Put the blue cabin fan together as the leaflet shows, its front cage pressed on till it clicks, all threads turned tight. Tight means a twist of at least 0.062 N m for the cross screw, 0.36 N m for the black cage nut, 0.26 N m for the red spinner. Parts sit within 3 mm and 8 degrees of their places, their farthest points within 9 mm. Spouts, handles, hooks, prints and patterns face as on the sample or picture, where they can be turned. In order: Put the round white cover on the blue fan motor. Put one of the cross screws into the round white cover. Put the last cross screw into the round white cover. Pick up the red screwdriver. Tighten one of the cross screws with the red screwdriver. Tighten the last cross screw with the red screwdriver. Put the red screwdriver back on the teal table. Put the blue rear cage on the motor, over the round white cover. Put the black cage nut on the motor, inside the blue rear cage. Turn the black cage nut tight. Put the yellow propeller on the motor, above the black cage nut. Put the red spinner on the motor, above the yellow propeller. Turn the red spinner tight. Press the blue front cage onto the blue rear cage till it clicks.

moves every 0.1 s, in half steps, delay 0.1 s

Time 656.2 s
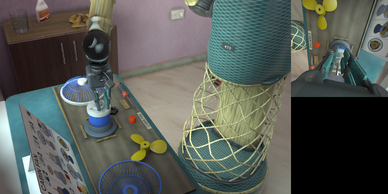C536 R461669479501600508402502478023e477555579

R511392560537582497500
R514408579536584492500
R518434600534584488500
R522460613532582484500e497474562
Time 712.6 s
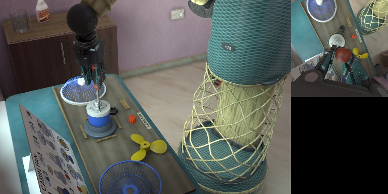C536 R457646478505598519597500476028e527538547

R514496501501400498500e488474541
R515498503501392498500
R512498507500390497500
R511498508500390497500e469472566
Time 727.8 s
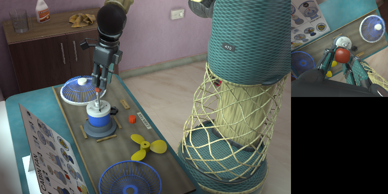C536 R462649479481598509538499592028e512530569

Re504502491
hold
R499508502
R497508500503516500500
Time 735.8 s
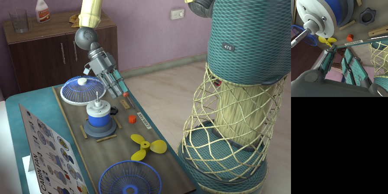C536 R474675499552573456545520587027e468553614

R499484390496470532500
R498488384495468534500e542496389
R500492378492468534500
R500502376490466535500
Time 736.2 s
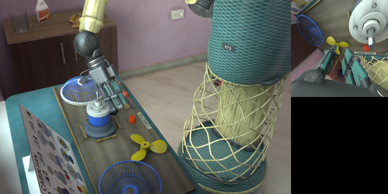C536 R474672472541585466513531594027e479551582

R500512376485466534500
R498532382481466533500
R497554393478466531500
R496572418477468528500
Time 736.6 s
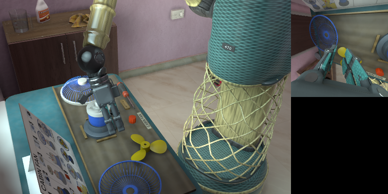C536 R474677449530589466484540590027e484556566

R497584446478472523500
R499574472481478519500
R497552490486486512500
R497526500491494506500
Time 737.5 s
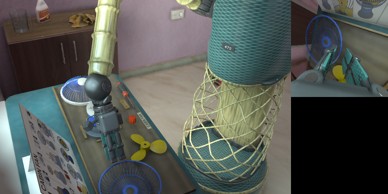C536 R474695438523587457458549577027e479571556

hold
R497500500
hold
hold
hold
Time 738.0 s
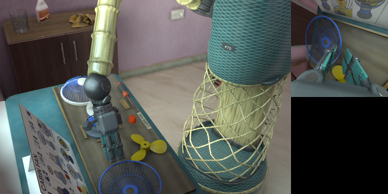C536 R473695438523587457458549577027e479572556

R505512494
R509524487
R511534481
R511536481
R511530485
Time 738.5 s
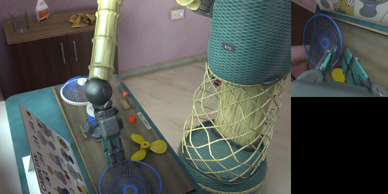C536 R475699436523587457458548577027e479575553

R507520490
R504510495
hold
hold
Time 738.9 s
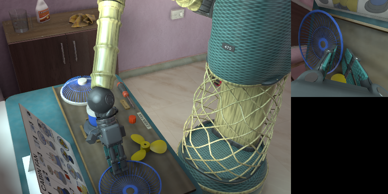C536 R476704434523587457458548577027e479579550

R500498500500500500473
hold
R500500500
hold
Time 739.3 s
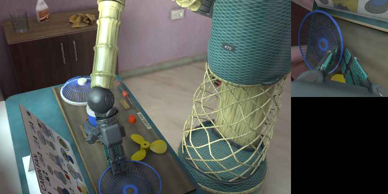C536 R476704433523587457458548577013e479579550

hold
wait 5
R503498500
hold
hold
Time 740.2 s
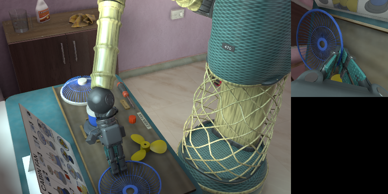C536 R476704433523588458458548577006e479578550

hold
R500486500
R499470502
R498440506
R495418516
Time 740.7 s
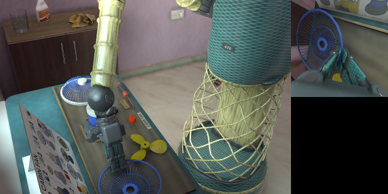C536 R476702433523588457458548577006e480576551

R486400537
R475396558e492432578
R466404577
R461416590
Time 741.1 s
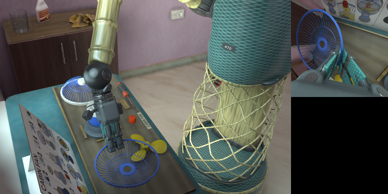C536 R473682441522587457458548577006e481563562

R459428599
R459436604
R455446608
R454450610
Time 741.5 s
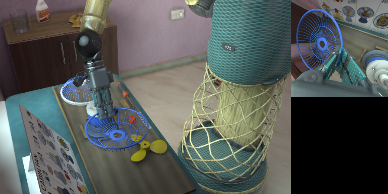C536 R465666461523587457458549577006e478551584

R454454613
R454456613
R454460613e492486613
R454464610
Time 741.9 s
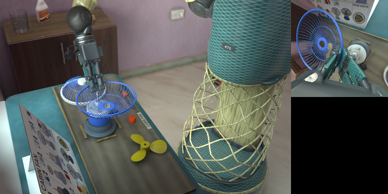C536 R455656485523587457458549577006e477544607

R459484599
R466504580
R480522547
R491528523
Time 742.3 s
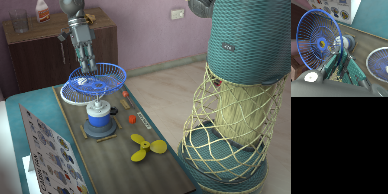C536 R447652506523587457458549577006e475544627

R498520506
hold
hold
hold
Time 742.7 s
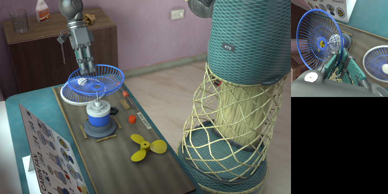C536 R445656509523588458458548577006e474545628

R498510499502500501500
R496524499502500504500
R498544499502500504500
R500558500500500503500
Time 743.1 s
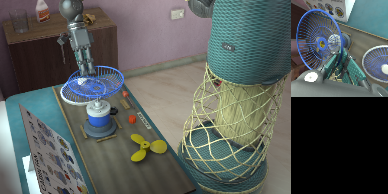C536 R445659509521589459457547578006e473546625

R502556501
R502544501
R503534500
R501528498
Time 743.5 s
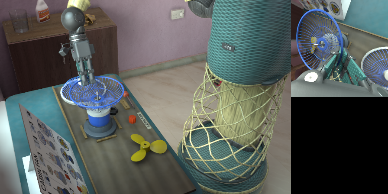C536 R445670509521589459457546578006e471549623

R501524498
R502522501
R502512501
hold
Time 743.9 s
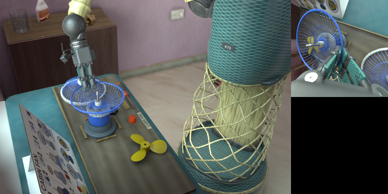C536 R445676509521588458457547577006e468552622

hold
R500502500503500502516
R500498500
R498490503
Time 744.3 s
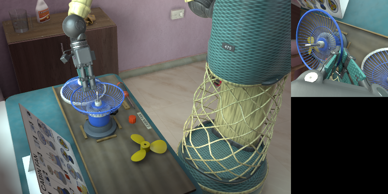C536 R445676509520589459457546578013e469552621

R495474511e506492519
R491452523501490506500
R488436533502478511500
R493438540500464517500
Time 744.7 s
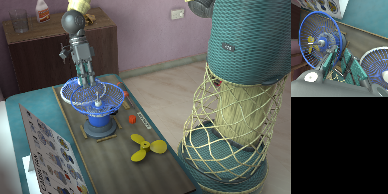C536 R443671511520589460454545577023e470550625

R501456546501452523533
R516496549498444526500
R532534548494440528500
R544568542488430531500
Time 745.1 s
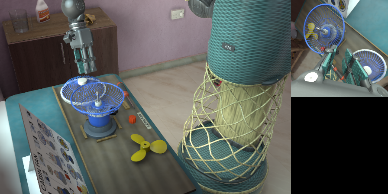C536 R445664522517592466421534552048e472548638

R551586532481418533500e457566558
R554598515472412531500e439598557
R550598497467414525500
R541586478467424518500e435618527
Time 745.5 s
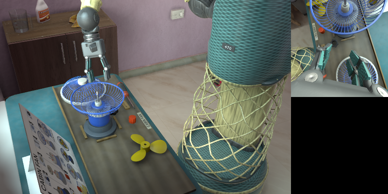C536 R455682527517590460402515492056e461567649

R533572465469432512500e448598499
R523550465475450507500e461576489
R515532473482468501500e471564496
R505514486490484500500e483542503
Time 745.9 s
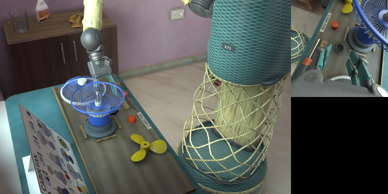C536 R461696521529583453414501448056e452584648

R502504494496494499500e493518502
hold
hold
hold
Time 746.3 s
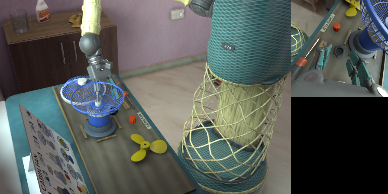C536 R462698520532582452417500444056e451586649

hold
R506508492500504500500
R512516484500506500500
R514524481
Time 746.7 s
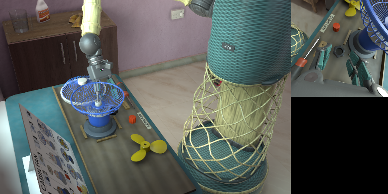C536 R462698519532582452416500445056e451586648

R513528482
R511526485
R508518489
R505508494
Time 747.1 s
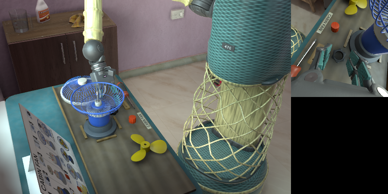C536 R465704515531582451416500446056e449587640

hold
hold
R501500498500500500460
R501500498500500500460
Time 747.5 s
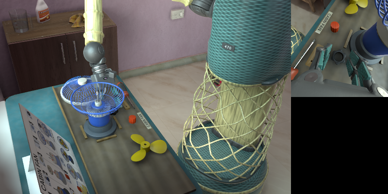C536 R465705515531582451416500446055e449587640

R503500500500500500460
R503500500500500500490
R500500500500500500490
R500500500500500500490
hold
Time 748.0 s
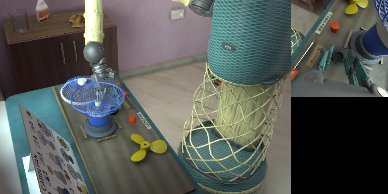C536 R465705515531582451416500446042e449587640

hold
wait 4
R498492503
R493480512500498500500
R490460530500486500500
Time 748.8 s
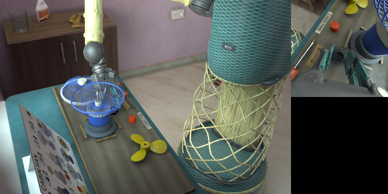C536 R465704515531582451415500447042e450586640

R488444546500470500500
R482424559501450498500
R479408562501436498500
R481398546501434498500
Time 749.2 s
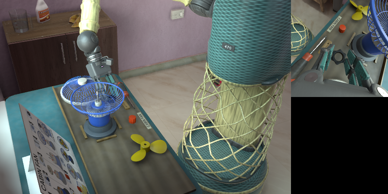C536 R462693524540582458428499430042e451590654

R482396521503436500500
R484404488503438500500
R487416461503440500500
R491430441500444500500
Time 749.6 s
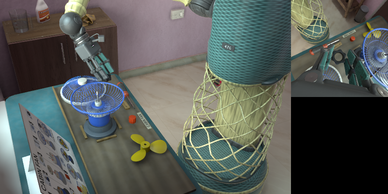C536 R457669529555582484473500404042e451585646

R493442428500446500500e495478375
R495452422500446500500
R497460416500446500500
R498466414500448500500
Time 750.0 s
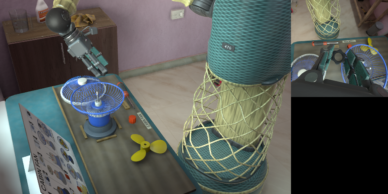C536 R456658516557582504508500400042e451582627

R500472416500448500500
R500480416500450500500
R500490418502452501500
R500512436502456501500
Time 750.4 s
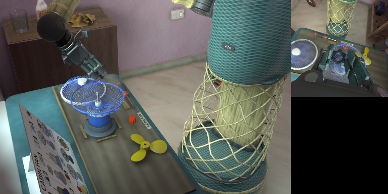C536 R455652498552582525545499411042e454581597

R500536456500462500500
R500550480499474502500
R499550494499486502500
R500540500
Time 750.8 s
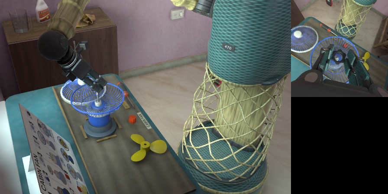C536 R455658488543582539567500426042e458585580

R503532500
R500518500e494514501
hold
R502498501
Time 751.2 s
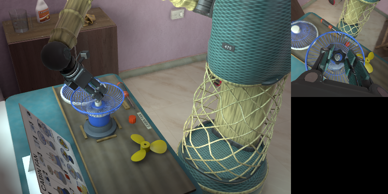C536 R455665488541582540569500428042e457589578

R503498500
hold
hold
R502512501
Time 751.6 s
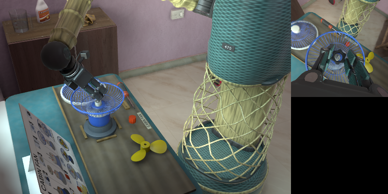C536 R455665488541582539569500428042e457589579

R503524502
R503530502
R502526501
R500524500
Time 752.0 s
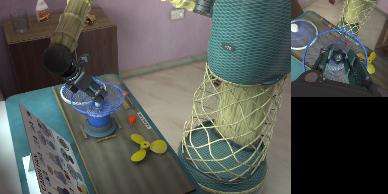C536 R455670488542582540569500428042e457591578

R500520500
hold
hold
R501500498502500501516
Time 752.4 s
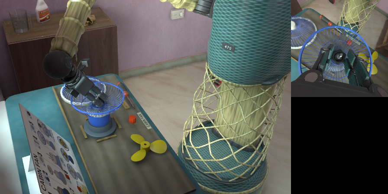C536 R455673488542582539569500428042e456592578

R503498500
R503496500495500506500
R502496501485500514500
R504498505473500527500
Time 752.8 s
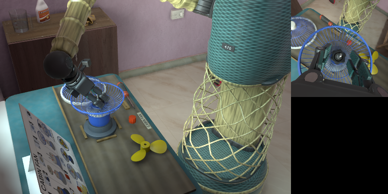C536 R455673488540583539569500428058e456591578

R505504506464502538500e492450581
R506506505458502544500e495448588
R505508504459500542500e500452582
R503506502468500534500e501464560
